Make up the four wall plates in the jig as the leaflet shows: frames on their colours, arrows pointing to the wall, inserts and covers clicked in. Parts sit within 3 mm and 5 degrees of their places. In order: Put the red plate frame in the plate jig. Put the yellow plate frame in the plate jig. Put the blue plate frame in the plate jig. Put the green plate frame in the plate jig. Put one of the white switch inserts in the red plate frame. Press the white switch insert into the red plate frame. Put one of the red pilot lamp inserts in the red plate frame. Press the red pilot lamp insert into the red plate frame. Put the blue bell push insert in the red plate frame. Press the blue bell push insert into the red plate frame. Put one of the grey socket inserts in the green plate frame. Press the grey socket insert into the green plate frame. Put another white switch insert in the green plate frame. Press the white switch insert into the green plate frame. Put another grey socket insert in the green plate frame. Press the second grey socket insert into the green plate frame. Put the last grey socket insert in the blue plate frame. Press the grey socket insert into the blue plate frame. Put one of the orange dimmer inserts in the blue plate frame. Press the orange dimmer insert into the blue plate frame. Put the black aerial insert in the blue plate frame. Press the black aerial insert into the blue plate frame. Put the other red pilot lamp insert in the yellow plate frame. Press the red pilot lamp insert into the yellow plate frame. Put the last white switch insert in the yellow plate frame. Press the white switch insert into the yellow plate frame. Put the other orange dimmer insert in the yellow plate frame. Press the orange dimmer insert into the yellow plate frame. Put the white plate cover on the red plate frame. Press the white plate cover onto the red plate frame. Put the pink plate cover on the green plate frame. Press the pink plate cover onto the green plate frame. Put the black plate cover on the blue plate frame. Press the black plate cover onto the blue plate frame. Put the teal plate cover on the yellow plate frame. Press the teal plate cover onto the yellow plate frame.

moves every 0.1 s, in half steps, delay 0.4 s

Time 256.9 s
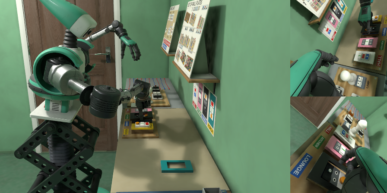C517 R495623567507599511495490599044t515506624i515586625m506545564r490542558l479541552e467570460 L473563657501600500426500567096t515512623i521394624m504394625r487393622l472396602e383552687

R502504504488500507500
R502506504486500509500
R502508502488500509500
R500506502490500506500
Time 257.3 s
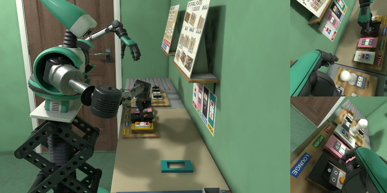C517 R496624568507599509495491599044t515506624i515586625m506545564r490542558l479541552e468570461 L473563657501600500426500567096t515512623i521394624m504394625r487393622l472396602e383552687

R500502500
hold
hold
hold
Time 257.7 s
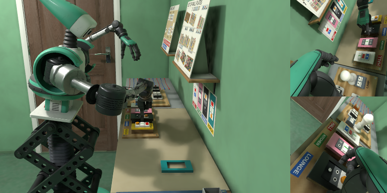C517 R496625568501600500495500600044t515506624i515586625m506545564r490542558l479541552e471570465 L473563657501600500426500567096t515512623i521394624m504394625r487393622l472396602e383552687

hold
R500502500500500502500t500505500i501496500
Rt499500500i500500501
R500502500t500499500i500501500
R500498500t500498500i500501500
R500490500t500498500i500502499
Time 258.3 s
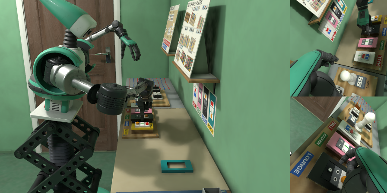C517 R496625568501600499495501600044t515506624i515586625m506545564r490542558l479541552e472570466 L473563657501600500426500567096t515512623i521394624m504394625r487393622l472396602e383552687

R500480500t500497500i500503500
R500478500500506500500t500494500i500506500m500499504r500500502l500499502
R500482500500516500500t500496500m500500506l500498503e498482492
R498488500500538500500m500500506r500499506l501498503
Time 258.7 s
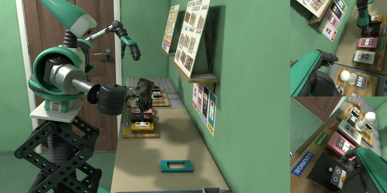C517 R496626568500600499495501600047t515504624i515588625m506545564r490542558l479541552e472570466 L473563657501600500426500567096t515512623i521394624m504394625r487393622l472396602e383552687

R498492500500560500500m500500506l501498503
R498496500500574500500r500499505
R498498500500582500500l500500502
R498498500500584500500m500500501
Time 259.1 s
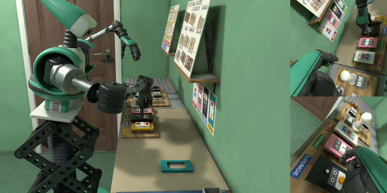C517 R497622568500600499500501600054t515499624i515594625m506544568r490542559l479540554e472568466 L473563657501600500426500567096t515512623i521394624m504394625r487393622l472396602e383552687

R500498500500580500500l500500501
R500502500500562498500l500500501
R500510502500542498500
R500520500500522500500l500501501
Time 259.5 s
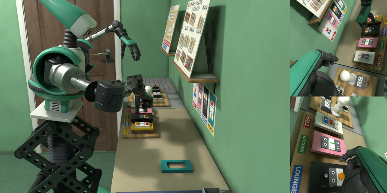C517 R496621568500600498548502588055t515499624i515595625m506544573r491540565l479538557e471567464 L473563657501600500426500567096t515512623i521394624m504394625r487393622l472396602e383552687

R500528500
R500530500e500508502
R498534498
R498534498t501502501
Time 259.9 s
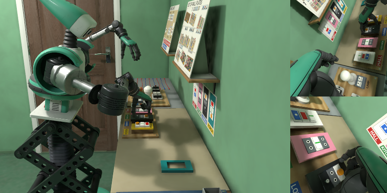C517 R496622568501600499582500557055t515499624i515595625m506544574r491540566l479538559e473571468 L473563657501600500426500567096t515512623i521394624m504394625r487393622l472396602e383552687

Rt501503501i501501501
hold
Rt502504501
Rt502505501i502502500
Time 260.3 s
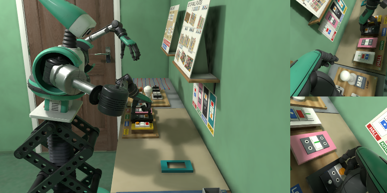C517 R496624569501600500584499555056t514497624i514594625m506544574r491540566l479539559e473572469 L472563657501600500426501567096t515512623i521394624m504394625r487393622l472396602e383552687

hold
R498532496t502506501
R498512496i503503500
R500494496
R502486496t502505501
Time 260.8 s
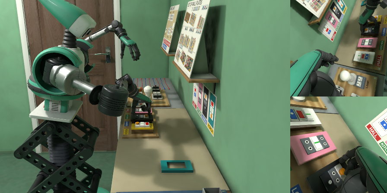C517 R496623569501600500584499555056t514497624i514593626m506544574r491540566l479539559e473572469 L472563657501600500426501567096t515512623i521394624m504394625r487393622l472396602e383552687

R502480492500496500500t501501501i500499500
R507476472500492500500t500497500i499498500
R516474451500486498500t499497499i498499500
R527478423500478500500t499498499
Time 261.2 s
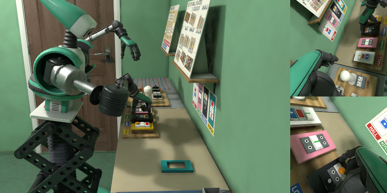C517 R497623568500600499584501554053t516502625i517596626m506544574r491540566l479539559e473572469 L473564657501600500426500567096t515512623i521394624m504394625r487393622l472396602e383552687

R536486401500470500500i499500500e424462413
R541492386502466500500
R541498380502466500500t500499500
R543500378500464500500
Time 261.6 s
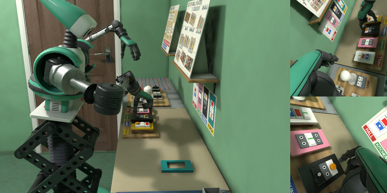C517 R499618561501600499579500561054t516500625i515595626m506544574r491540566l479539559e470569463 L473563657501600500426501567096t515512623i521394624m504394625r487393622l472396602e383552687

R545500376500464500500
R545500376500464500500
R543502378500464500500
R543502378500462500500
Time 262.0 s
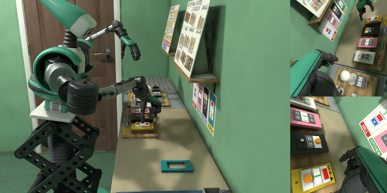C517 R507617537500600500563500578055t515499624i515595626m506544574r491540566l479539559e452562446 L473563657501600500426500567096t515512623i521394624m504394625r487393622l472396602e383552687

R541502378500462500500
R541506380498462500500
R543510380498462500500e529500513
R541522386498464502500
